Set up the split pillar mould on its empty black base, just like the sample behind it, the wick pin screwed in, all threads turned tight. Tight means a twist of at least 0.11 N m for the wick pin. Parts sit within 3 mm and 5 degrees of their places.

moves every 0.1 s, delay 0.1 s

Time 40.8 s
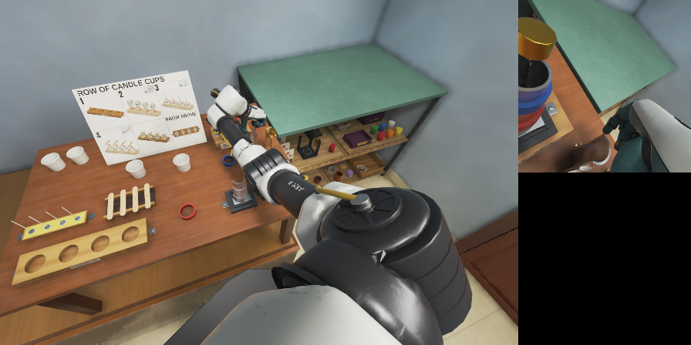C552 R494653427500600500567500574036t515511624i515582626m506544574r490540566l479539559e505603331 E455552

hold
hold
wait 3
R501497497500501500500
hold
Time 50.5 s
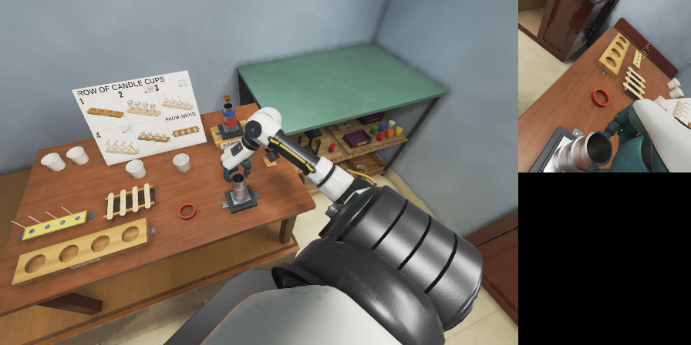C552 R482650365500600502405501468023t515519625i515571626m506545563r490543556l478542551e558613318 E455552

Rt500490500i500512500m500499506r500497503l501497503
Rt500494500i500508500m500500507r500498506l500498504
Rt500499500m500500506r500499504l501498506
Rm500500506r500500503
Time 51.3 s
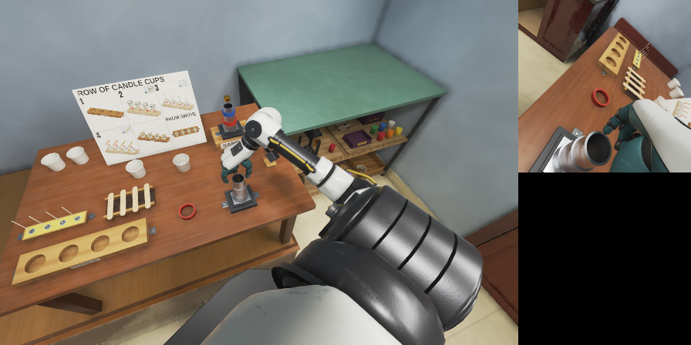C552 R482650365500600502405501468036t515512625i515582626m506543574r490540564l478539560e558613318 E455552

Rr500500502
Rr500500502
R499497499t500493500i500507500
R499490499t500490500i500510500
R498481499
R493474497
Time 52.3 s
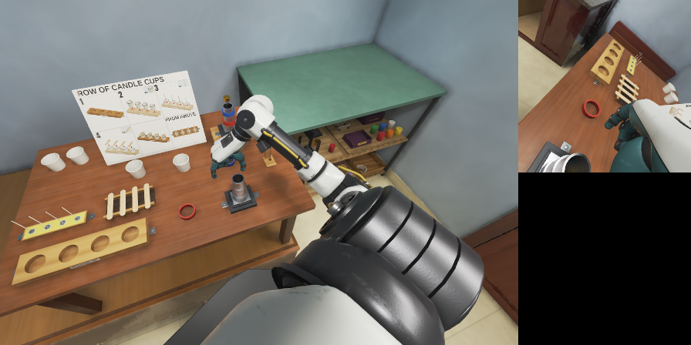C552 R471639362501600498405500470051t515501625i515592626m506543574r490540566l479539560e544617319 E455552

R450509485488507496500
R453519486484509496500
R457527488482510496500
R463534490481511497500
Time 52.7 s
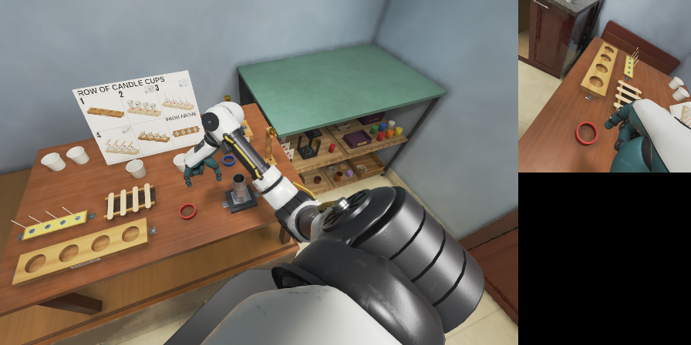C552 R454646356505597477402500481051t515501625i515592626m506543574r490540566l479539560e520622314 E455552

R467538491480512497500
R470541492480512498500
R473539492481511499500
R479530493485509500500
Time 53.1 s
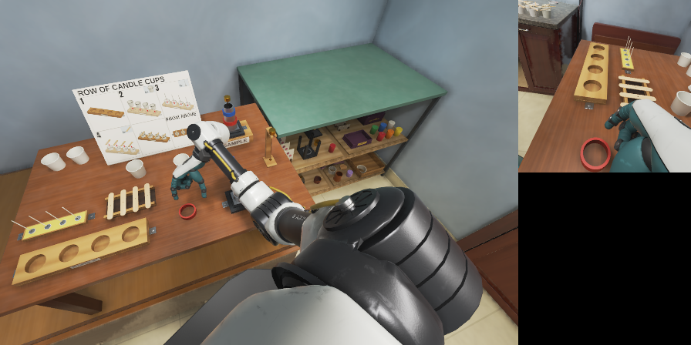C552 R441662352502587450400500496051t515501625i515592626m506543574r490540566l479539560e507620313 E455552

R486520495490507500500
R493509498495504500500
hold
hold
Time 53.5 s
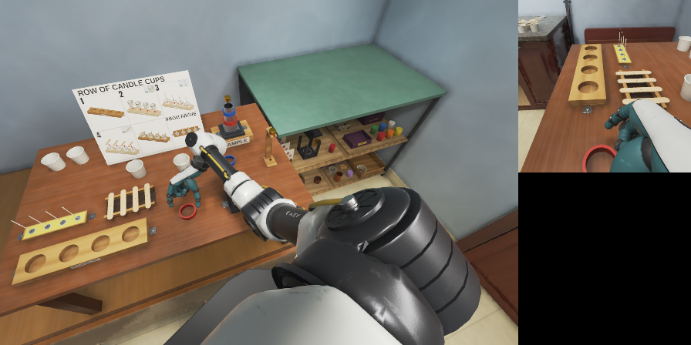C552 R437667351499581441400501502051t515501625i515592626m506543574r490540566l479539560e504618315 E455552

R501499499
hold
R500502499
R500508499
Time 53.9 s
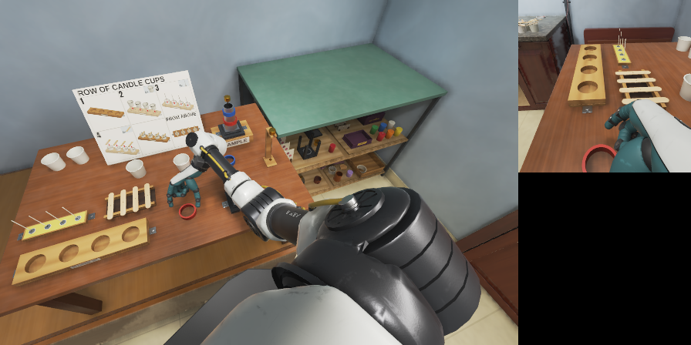C552 R437668351499581442400500502051t515501625i515592626m506543574r490540566l479539560e504618315 E455552

R500516499
R500521498
R500520498
R500516498
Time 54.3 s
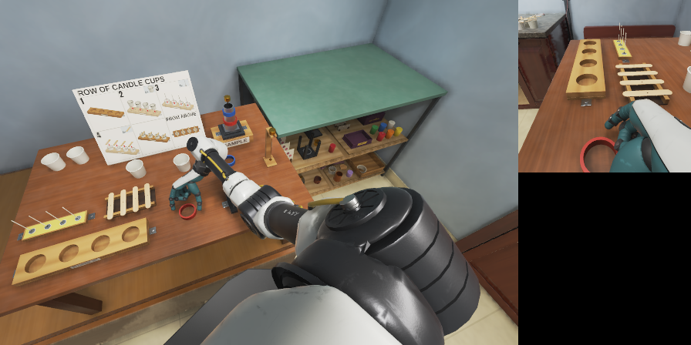C552 R437675351499581441400500502051t515501625i515592626m506543574r490540566l479539560e502616316 E455552

R500510499
hold
hold
hold
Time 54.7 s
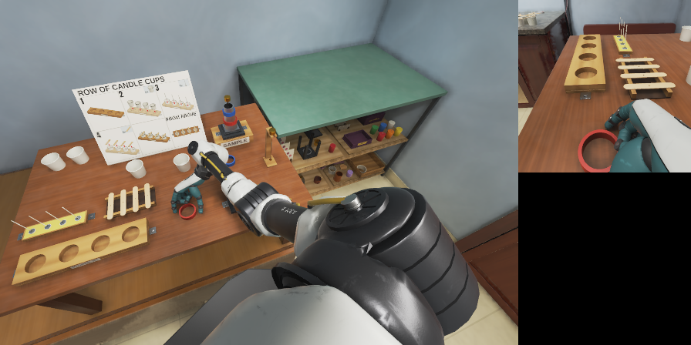C552 R437678351499581442400500502051t515501625i515592626m506543574r490540566l479539560e501615316 E455552

hold
Rt500504500i500497500
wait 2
Rt500504500i500497500
hold
Rt500504500i500497500
Rt500503500i500497500
Rt500503500
Rt500503500i500497500
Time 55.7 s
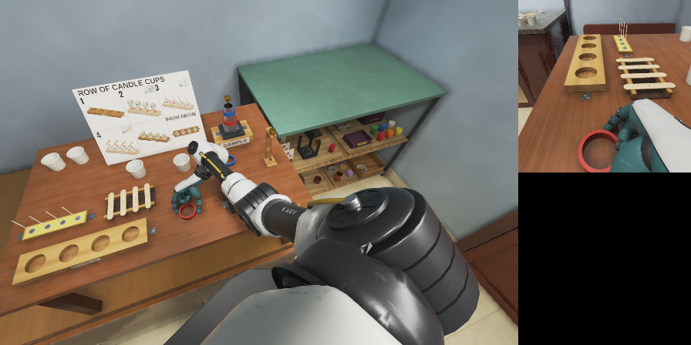C552 R437678351499581442400500502038t515510625i515584626m506543574r490540566l479539560e501616316 E455552

Rt500503500i500497500
Rt500503500
Rt500503500i500497500
Rt500503500i500497500
Rt500502500i500498500
Rt500507499i500493499m500500498r500500498l500500498
Rt500513499i501487499m500500497r500500497l501500497
R500497499t500514499m500500497
R500489499t501516498i502485498m500500497r500500497l501501497
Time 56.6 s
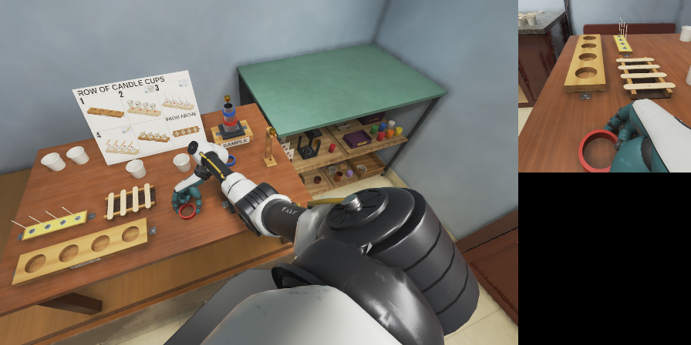C552 R437678351499581442400500502035t515513624i515581626m506544572r490540564l479539558e501616316 E455552

R502479499i501485498m500500497r500500497
R510467501m500500497l501500498
R519459504500501501500m500500497r500500497l500500498
R528455507
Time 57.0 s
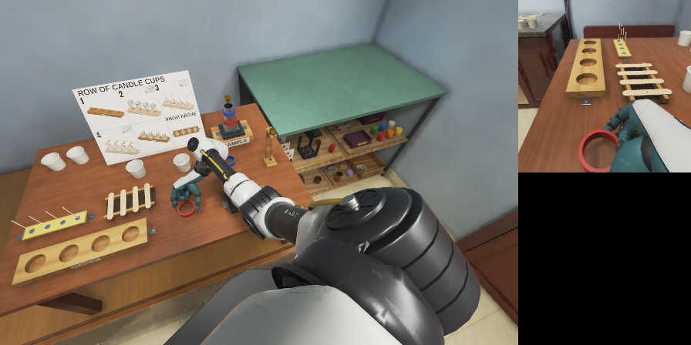C552 R439670352499581442400500502034t515513624i515581625m506544568r490540561l479540555e508619315 E455552

R533455508500501500500m500500497r500501497l500500498
R535454509
R535455509499501500500m500500497r500501498l500501498
R536457509499503500500
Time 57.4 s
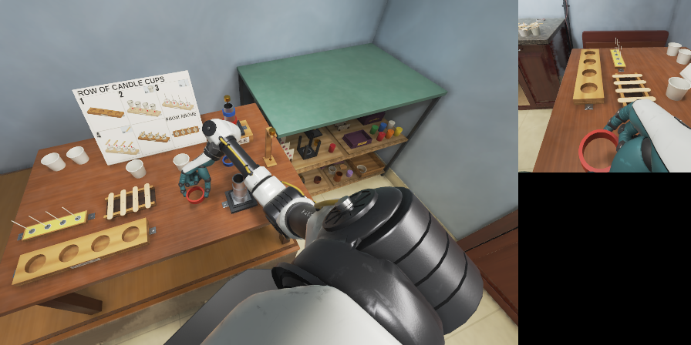C552 R452652355498582443400500504034t515513624i515581625m506544565r490541558l479540553e523619319 E455552

R539460510499504500500
R544467511499508500500t500515498m500501499r499501499l500501499
R547477512499512500500
R546494511499516500500
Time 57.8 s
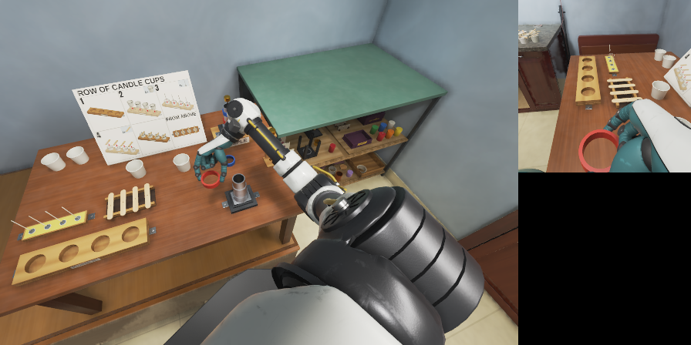C552 R468638360493582443401500512034t515513624i515581625m506544563r490542556l478541551e547612324 E455552

R543506510499518500500
R532513507499516500500
R520513504500511500500
R508508501500506500500
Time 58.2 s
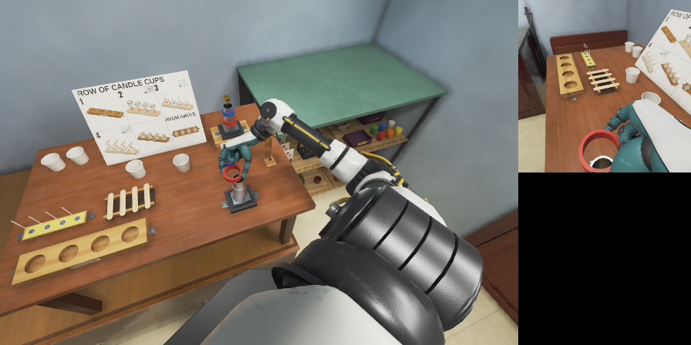C552 R482641363481581445406500534034t515513624i515581625m506545563r490542556l478541551e568601323 E455552

hold
hold
R499499500
R500499500
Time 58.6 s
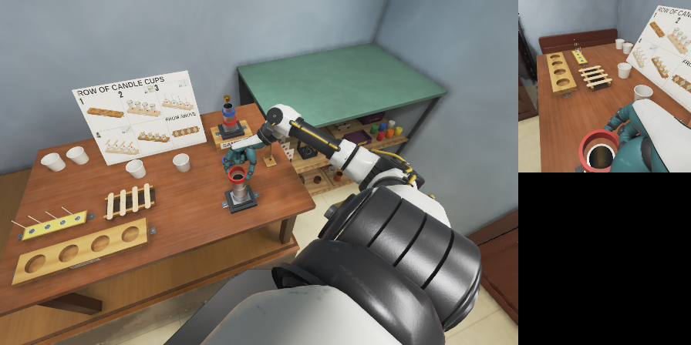C552 R484642364479581446407500537034t515513624i515581625m506545563r490542556l478541551e570600322 E455552

R500501499
R500504499
R500507498
R499509499
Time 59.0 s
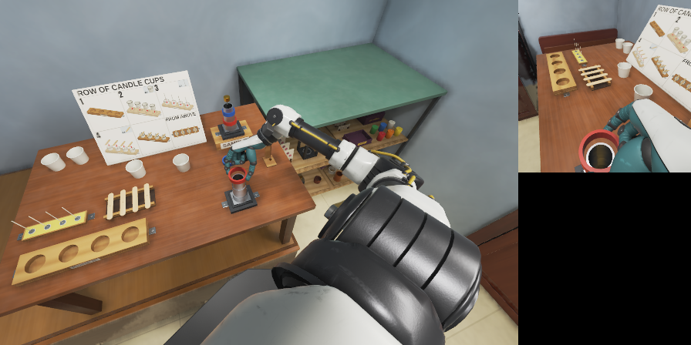C552 R484644364479581446407500537034t515513624i515581625m506545563r490542556l478541551e569601322 E455552

R499512499500500499500
R499517499
R499519499
R500517499
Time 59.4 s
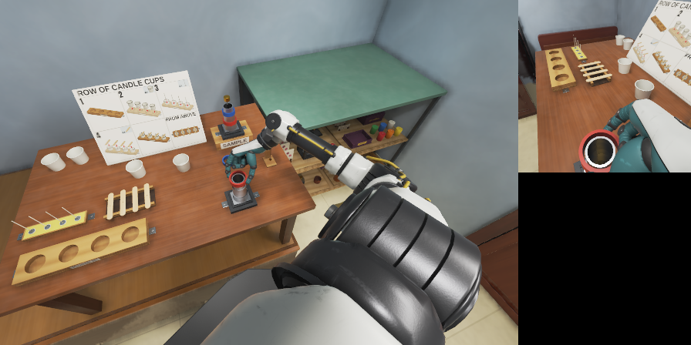C552 R484650364479581445407501537034t515513624i515581625m506545563r490542556l478541551e566606320 E455552

R500514499
R500515499
R499518499
R499522499
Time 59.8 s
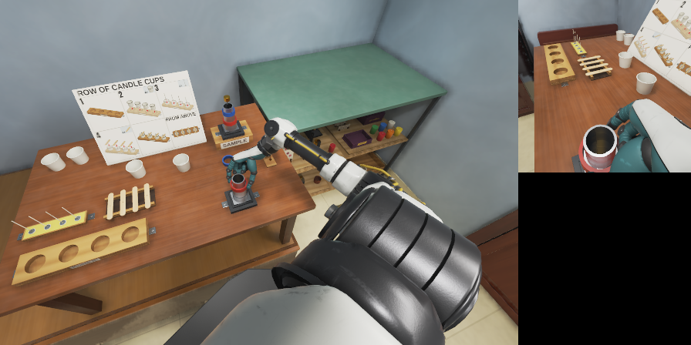C552 R484657364479581445407501537034t515513624i515581625m506545563r490542556l478541551e563610318 E455552

R499521499
R499515499
R499508499
R500503499
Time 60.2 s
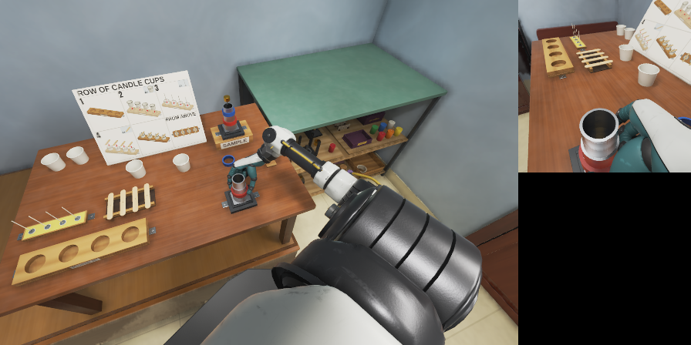C552 R484664364479581445407501537034t515513624i515581625m506545563r490542556l478541551e559613316 E455552

hold
hold
Rt497490500i499507500r500501499
Rt497487500
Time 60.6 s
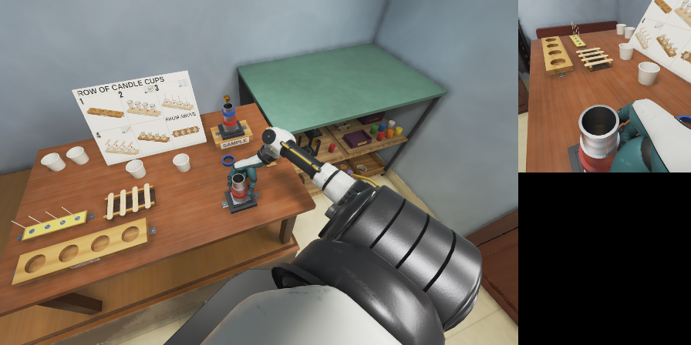C552 R484665364479581445407501537035t515513625i515582625m506545563r490542556l478541551e559613316 E455552

Rt496486499
Rt498489499i499507500
Rt499496500i500505500
Rt500501500i503504500
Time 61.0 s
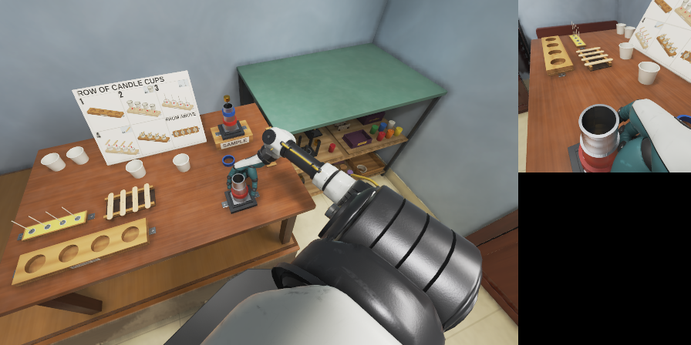C552 R484665364479581445407501537055t511498624i513591626m506545563r490543556l478541551e559613316 E455552

hold
Ri503501500
Ri502500500
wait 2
R500489501
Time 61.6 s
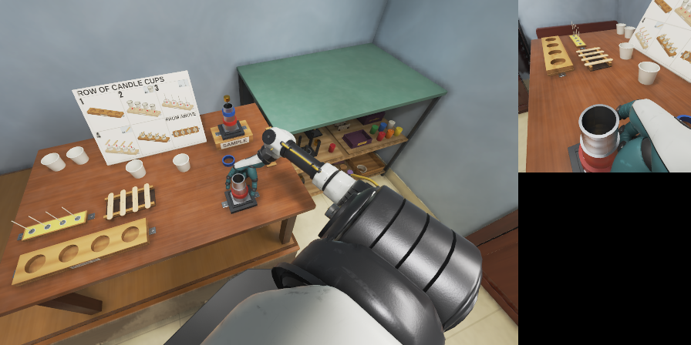C552 R484665364479581445407501537053t511501624i518592626m506545563r490543556l478541551e559613316 E455552

R501479502
R502466504500500500500
R501459505i502501500
R499456509500502500500
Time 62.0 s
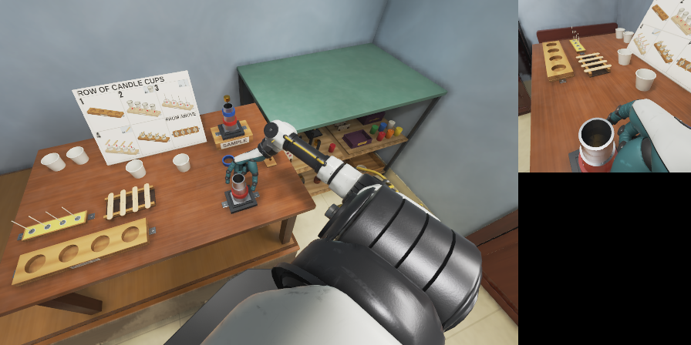C552 R484654365479581445407501537053t511501624i518592626m506545563r490543556l478541551e564608320 E455552

R495459513500506500500i502501500
R486468521500515500500
R477479529500524501500i501500500
R473491535500530501500
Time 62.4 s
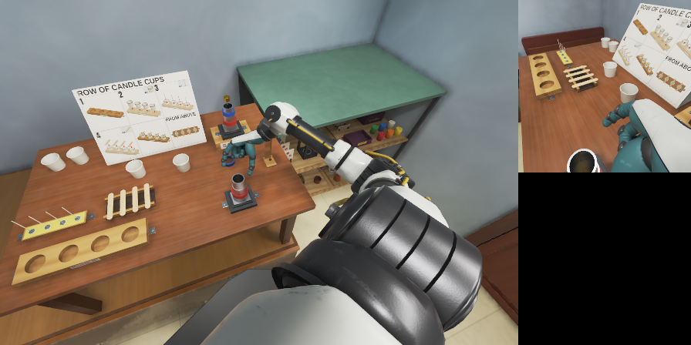C552 R479641374470581450415501553053t511501624i520593626m506545563r490543556l478541551e565603323 E455552

R474501539500533500500
R479514541500533500500
R484524541501532500500
R491533538501528500500
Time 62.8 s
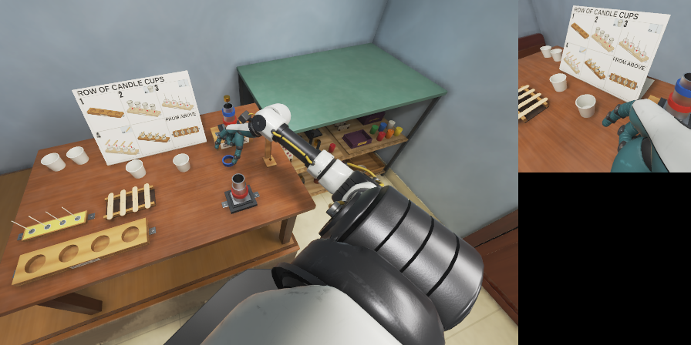C552 R471645391451581467446501584053t511501624i521593626m506545563r490543556l478541551e554613320 E455552

R495539535501526500500
R498541533501523499500
R499540529501520499500
R500532522501516499500
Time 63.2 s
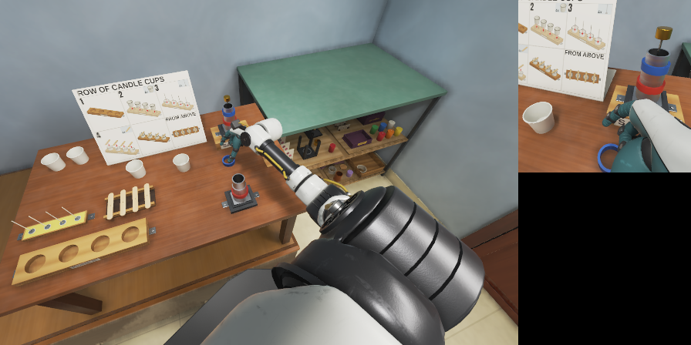C552 R469661405443581484475501597053t511501624i521593626m506545563r490543556l478541551e539620317 E455552

R500523514501512499500
R500511506
hold
hold
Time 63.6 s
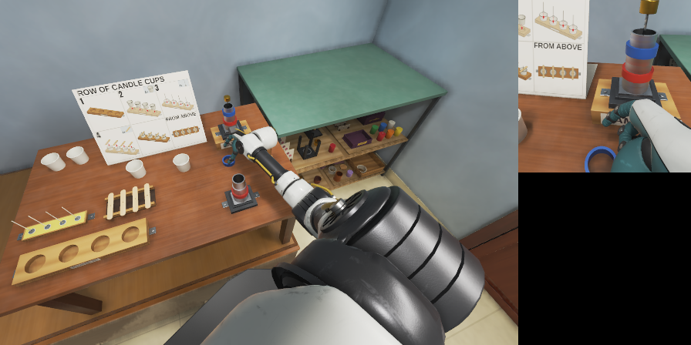C552 R470667410443581491485500599053t511501624i521593626m506545563r490543556l478541551e534621316 E455552

hold
hold
R500505499t503504501i494496500m500499511r500497511l501498509
R500513499t504505501i495494500r500497510l501498508
R500520499t503504500i495496500l501498507
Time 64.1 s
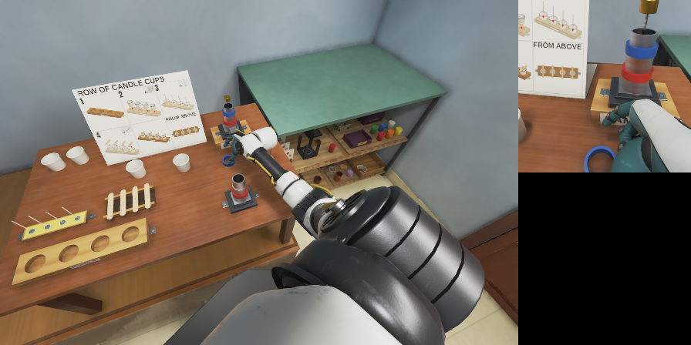C552 R470669410443581491485500599050t513502624i518591626m506543568r490540561l479540555e533621316 E455552

R500521499t502504500i499496500l500500502
R500519499t500500499i499500500m500500501l500500501
R500513498t500499500
R499506499r500500501
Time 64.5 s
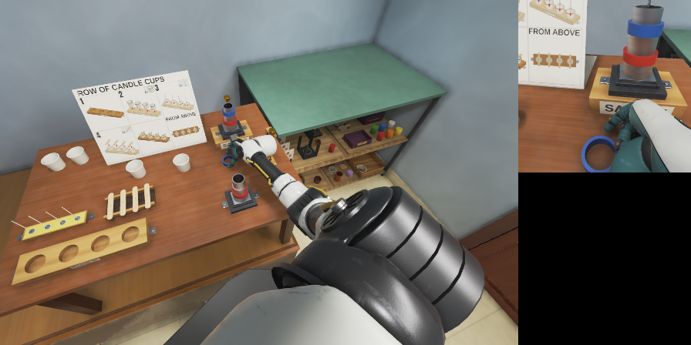C552 R470677410443581491485500599045t515506624i515587626m506544574r490540565l479539559e530621316 E455552

Ri500501500
R500498499
hold
hold
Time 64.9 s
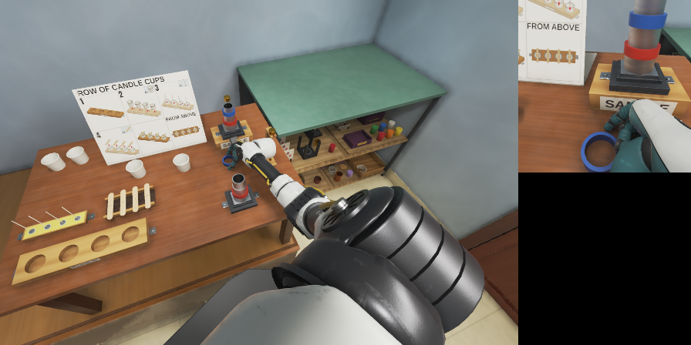C552 R470678410443581491485500599046t515504624i515588626m506543574r490540566l479539560e530621316 E455552

Rt500503500i500498500
Rt500508500i500493500m500500498r500501498l500500498
Rt500503500i500498500m500501500r500501500l501500500
Rt500506500i501494500m500500498r500501498l500500499
Rm500500497r500500497l501500497
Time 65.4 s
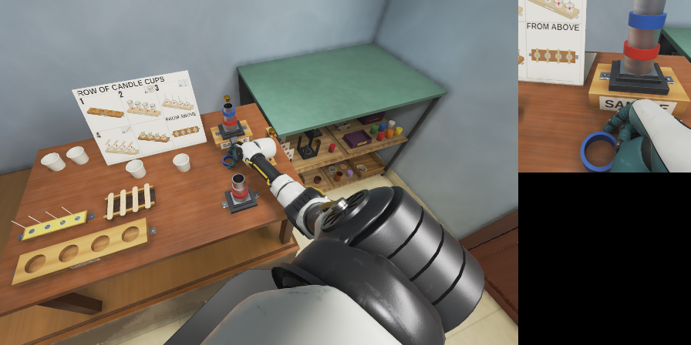C552 R470678410443582491485500599039t515510625i515584626m506544573r490541565l479539559e530621316 E455552

Rt500501500i500498500l500500497
Rt499493500i499507500m500500502r500500502l500500502
Rt499491500r500500502l500500502
Rt499491500r500500502
